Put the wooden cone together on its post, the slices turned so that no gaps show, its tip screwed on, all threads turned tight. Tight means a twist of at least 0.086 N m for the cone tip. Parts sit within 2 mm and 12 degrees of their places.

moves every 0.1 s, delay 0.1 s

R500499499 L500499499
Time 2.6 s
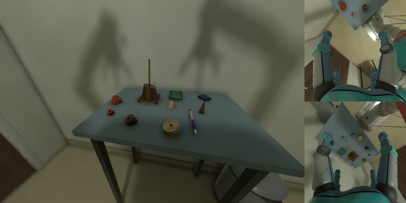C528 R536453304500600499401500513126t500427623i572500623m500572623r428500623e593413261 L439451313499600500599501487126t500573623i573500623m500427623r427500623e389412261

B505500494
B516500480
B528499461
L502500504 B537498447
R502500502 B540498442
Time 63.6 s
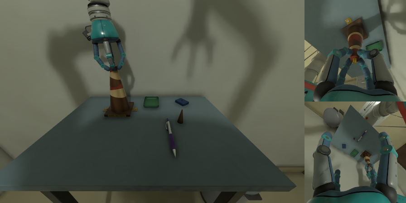C528 R536453304500600499401500513126t500427623i572500623m500572623r428500623e592413261 L468516341510599494473508596020t500515623i517500623m500482622r483500623e410442298

Lt500502500i502500500m500499500r498500500
Lt500503500i503500500m500497500r497500500
Lt500504500i504500500m500496500r496500500
Lt500506500i505500500m500495500r495500500
Lm500497500
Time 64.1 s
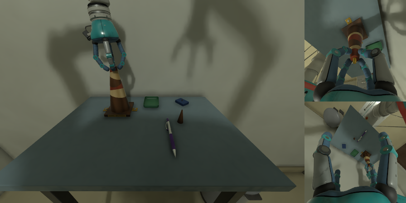C528 R536453304500600499401500513126t500427623i572500623m500572623r428500623e592413261 L468516341510599494473508596028t500519623i520500623m500479623r480500623e410442298

Lr497500500
L500497499t500504500i504500500m500497500r496500500
L500490499t500512500i512500500m500488500r488500500
L502483499500499500500t500520500i520500500m500480500r480500500
L511487496500497501500t500518500i518500500m500482500r481500500
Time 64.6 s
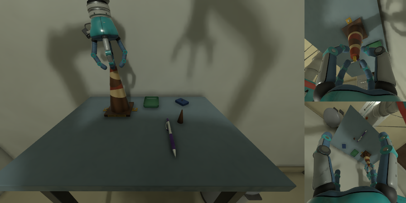C528 R536453304500600499401500513126t500427623i572500623m500572623r428500623e592413261 L468514340510599494473508596046t500530623i529500623m500471623r471500623e410441298

L522497492500495502500
L532510488500492502500r494500500
L538519486501490502500
L541522485501489502500
L542522485501489502500e540503506
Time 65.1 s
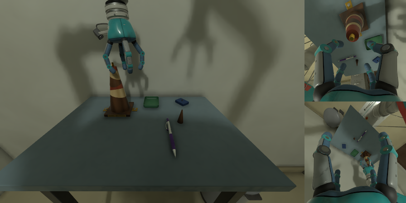C528 R536453304500600499401500513126t500427623i572500623m500572623r428500623e592413261 L483518335507600496460507591075t500545623i544500623m500456623r456500623e420440300

L542522486501489502500e542506505
L542522486501489502500
L541523485500489502500
L542522485501490502500
L541522485501490502500
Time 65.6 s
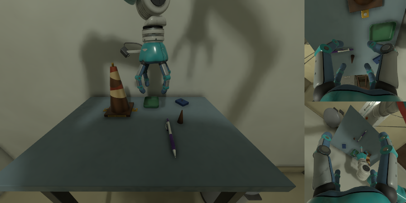C528 R536453304500600499401500513126t500427623i572500623m500572623r428500623e593413261 L506531328503600497441504581076t500545623i544500623m500456623r456500623e442445302

L540522485501489502500
L535519488501491502500
L528515490501493501500
L519510493501495500500
L511505495501497500500
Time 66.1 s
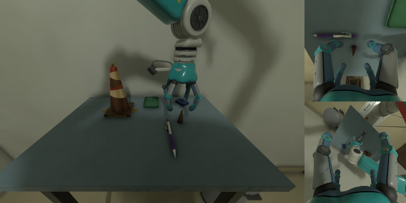C528 R536453304500600499401500513126t500427623i572500623m500572623r428500623e592413261 L525542321500600499429501570076t500545623i544500623m500456623r456500623e463454299

L505501498
hold
hold
hold
L500498499
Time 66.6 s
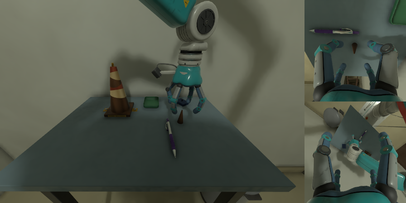C528 R536453304500600499401500513126t500427623i572500623m500572623r428500623e593413261 L527543321500600500428500569076t500545623i544500623m500456623r456500623e466456298

hold
hold
L500503498t500492500i492500500m500508500r508500500
L501509498t500488500i488500500m500512500r512500500
L501515498t500488500i488500500m500512500r512500500
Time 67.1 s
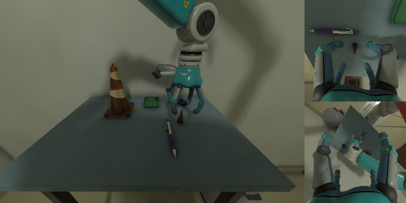C528 R536453304500600499401500513126t500427623i572500623m500572623r428500623e593413261 L527544320500600500428500569069t500541623i541500623m500459623r458500623e466456298

L500518499t500488500i488500500m500512500r512500500
L500519499t500488500i488500500m500512500r512500500
L500518499t500488500i488500500m500512500r513500500
L500513499t500488500i487500500m500512500r513500500
L500509499t500488500i487500500m500512500r513500500
